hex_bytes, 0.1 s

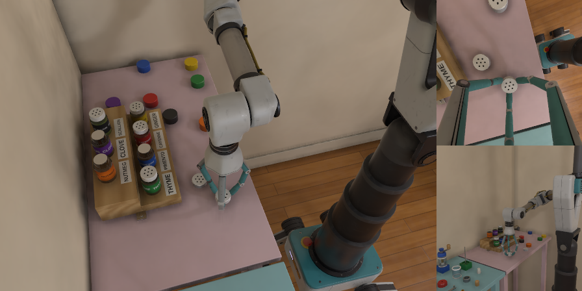R 11 767 447, 0 100 0, 82 0 -57, 32, tips 0 -22 198, 19 12 198, -20 11 199. Base. Camera 796, 0 79 62, 100 0 0

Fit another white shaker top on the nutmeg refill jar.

79D73F73B800800800E5F800800800800800800800800800800800800
